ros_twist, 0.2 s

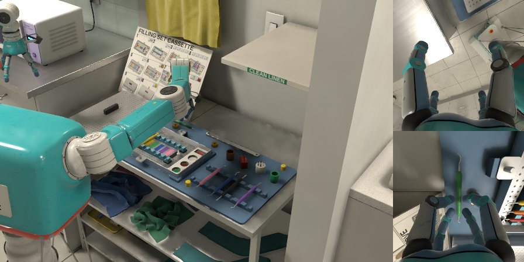R 644 -292 798, 0 0 -100, -45 89 0, 24, tips 0 -18 123, 19 0 123, 0 19 123, -19 0 123. L 410 249 1010, 0 0 -100, 0 -100 0, 126, tips 0 73 123, 73 0 123, 0 -73 123, -73 0 123. Base. Camera -861 -921 1789, 78 29 -55, 35 -94 0

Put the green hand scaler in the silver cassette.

right_twist: {linear: {x: -0.005, y: -0.003, z: -0.054}, angular: {x: 0.00, y: 0.00, z: 0.00}}
right_gripper: {position: 0.023}
right_thumb: {thumb_x: 0.000, thumb_y: 0.000, thumb_z: 0.000}
right_index: {index_x: 0.000, index_y: 0.000, index_z: 0.000}
right_middle: {middle_x: 0.000, middle_y: 0.000, middle_z: 0.000}
right_ring: {ring_x: 0.000, ring_y: 0.000, ring_z: 0.000}
left_twist: {linear: {x: 0.000, y: 0.000, z: 0.000}, angular: {x: 0.00, y: 0.00, z: 0.00}}
left_gripper: {position: 0.126}
left_thumb: {thumb_x: 0.000, thumb_y: 0.000, thumb_z: 0.000}
left_index: {index_x: 0.000, index_y: 0.000, index_z: 0.000}
left_middle: {middle_x: 0.000, middle_y: 0.000, middle_z: 0.000}
left_ring: {ring_x: 0.000, ring_y: 0.000, ring_z: 0.000}
cmd_vel: {linear: {x: 0.000, y: 0.000}, angular: {z: 0.00}}
